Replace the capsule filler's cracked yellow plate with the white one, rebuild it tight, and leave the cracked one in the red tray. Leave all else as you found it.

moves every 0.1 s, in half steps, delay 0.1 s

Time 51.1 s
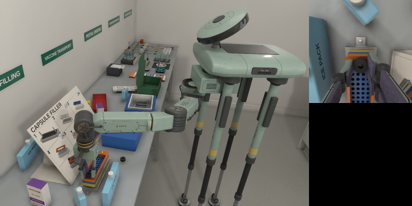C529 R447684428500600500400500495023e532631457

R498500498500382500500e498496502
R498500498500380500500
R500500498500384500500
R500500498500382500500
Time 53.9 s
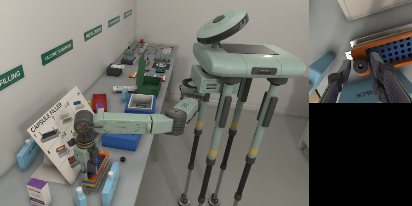C529 R447684427500600500563500578033e532635456

R500500500500618500500
R500500500500616500500
R500500500500618500500
R500500500500618500500
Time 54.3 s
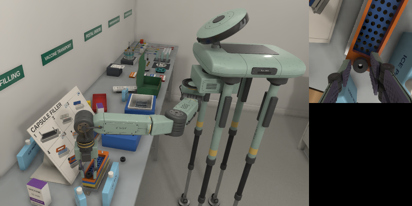C529 R447684427500600500600500500033e532637455

R500500500500602500482
R500500500500518500500
R500500500500430500500
R500500500500390500500
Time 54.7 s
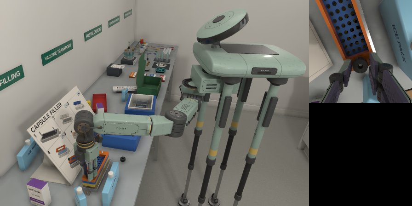C529 R447684428500600500593500462024e532637455

R500500500500382500500
R500500500500380500500
R500500500500382500500
R500500500500384500500
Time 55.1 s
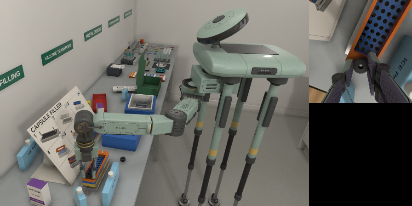C529 R447684427500600500587500549023e532635456

R500500500500384500500
R500500500500382500500e498502500
R500500500500382500500
R500500500500380500500
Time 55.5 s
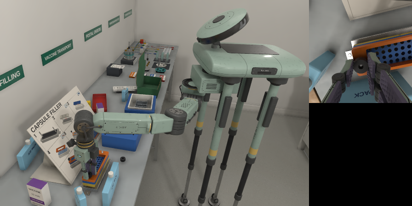C529 R447684427500600500517500598023e532635456

R500500500500380500500
R500500500500384500500
R500500500500384500500
R500500500500382500500
